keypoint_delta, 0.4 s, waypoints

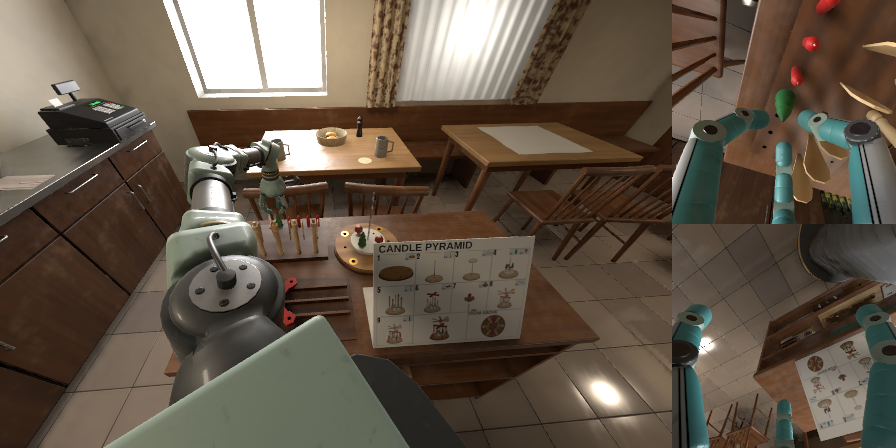R 428 279 -45, 0 100 0, -56 0 83, 142, tips 0 -82 147, 71 41 147, -71 41 147. L -237 547 708, -5 100 4, 82 6 -57, 33, tips 0 24 146, 21 -12 146, -21 -12 147. Base. Head 56 41. Camera 671, 0 66 75, 100 0 0

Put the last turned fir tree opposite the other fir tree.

R501500500 L499549501501500497494498503t500500500i500500500m500500500 B500500500 E499500
